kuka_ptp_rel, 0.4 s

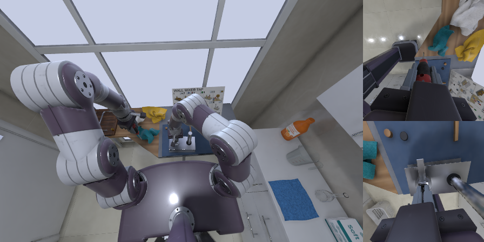R joints -33 28 59 74 0 18 34, 363 4 130, 1 0 -100, -2 -100 0, 7. L joints 9 16 12 123 1 29 65, 368 236 319, 0 -1 -100, 96 -27 0, 33. Torso joints 932. Base. Camera 12 -4 925, 54 -5 -84, -9 -100 0

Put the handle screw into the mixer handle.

R: PTP_REL {A1 0.00, A2 0.85, A3 0.03, A4 -0.52, A5 -0.01, A6 -0.37, A7 0.00}
R: GRIP(0.0)
L: GRIP(23.4)
